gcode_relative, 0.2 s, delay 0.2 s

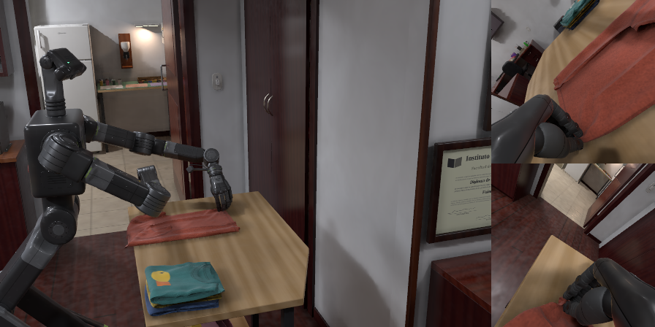R 287 212 16, 0 0 -100, 11 99 0, 0, tips 14 38 125, 22 52 126, 4 50 126, -13 52 122, -28 51 109. L 579 157 17, 9 -7 -99, -3 100 -7, 0, tips 14 -37 126, 21 -50 126, 4 -51 127, -13 -51 121, -27 -50 109. Base. Camera 206 -1824 834, 23 93 -30, 97 -25 -3

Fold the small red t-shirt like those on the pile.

T1 G91 G1 X0.1 Y-0.8 Z-0.2
T1 M100 (thumb) 1.1 3.9 -3.4
T1 M100 (index) -0.3 -2.3 -1.4
T1 M100 (middle) 0.2 -1.6 -0.4
T2 G91 G1 X0.5 Y-0.9 Z0.2
